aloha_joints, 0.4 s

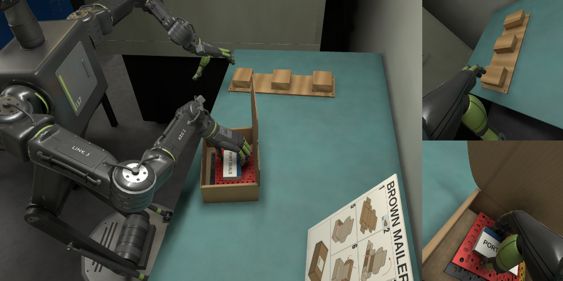R joints 71 20 -93 98 33 -75 81, 505 -2 889, 0 0 -100, 100 9 0, 51, tips 15 12 124, 20 77 125, 3 77 125, -12 77 122, -27 72 110. L joints 87 78 -103 128 42 -80 97, 413 364 960, 0 -1 -100, -79 -61 1, 96, tips 15 36 106, 21 -130 107, 4 -130 108, -12 -131 105, -30 -124 85. Torso joints 471. Base. Camera 614 -738 1690, -16 70 -69, 99 12 -11
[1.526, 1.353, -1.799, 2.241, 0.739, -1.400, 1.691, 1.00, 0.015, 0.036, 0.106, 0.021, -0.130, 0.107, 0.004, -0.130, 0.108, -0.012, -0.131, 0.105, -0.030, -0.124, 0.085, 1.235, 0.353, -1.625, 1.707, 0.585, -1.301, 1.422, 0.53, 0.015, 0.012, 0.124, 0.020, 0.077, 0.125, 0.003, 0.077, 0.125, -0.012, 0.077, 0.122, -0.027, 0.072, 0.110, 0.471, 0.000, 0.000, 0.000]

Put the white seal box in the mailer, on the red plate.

[1.526, 1.353, -1.799, 2.241, 0.739, -1.400, 1.691, 1.00, 0.015, 0.037, 0.106, 0.021, -0.130, 0.107, 0.004, -0.130, 0.108, -0.012, -0.131, 0.105, -0.031, -0.125, 0.083, 1.236, 0.353, -1.625, 1.708, 0.585, -1.302, 1.423, 0.75, 0.015, 0.002, 0.124, 0.020, 0.090, 0.126, 0.003, 0.090, 0.125, -0.012, 0.089, 0.122, -0.027, 0.087, 0.110, 0.471, 0.000, 0.000, 0.000]
